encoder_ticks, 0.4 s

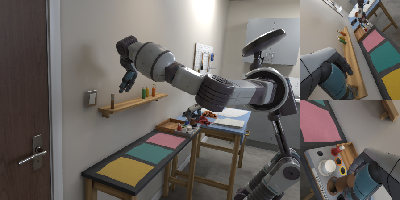R joints 93 81 -95 134 29 -58 42, 560 -352 921, 16 -34 -93, 91 42 1, 38, tips 21 28 153, 30 87 155, 5 87 155. L joints 117 75 -74 86 118 -79 -74, 706 518 1256, 36 6 -93, -17 99 0, 38, tips 21 -28 154, 30 -87 155, 6 -87 155. Torso joints 487. Base. Camera 51 1520 1437, 44 -88 -19, -89 -46 6
3109,2967,971,3578,2376,1390,2522,38,21,28,153,30,87,155,5,87,155,3377,2901,1206,3023,3389,1150,1201,38,21,-28,154,30,-87,155,6,-87,155,487,0,0,2048

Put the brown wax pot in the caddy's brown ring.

3083,2958,964,3566,2338,1403,2542,23,22,39,151,30,80,153,6,82,154,3377,2901,1206,3023,3389,1150,1201,38,21,-28,154,30,-87,155,6,-87,155,487,0,0,2048
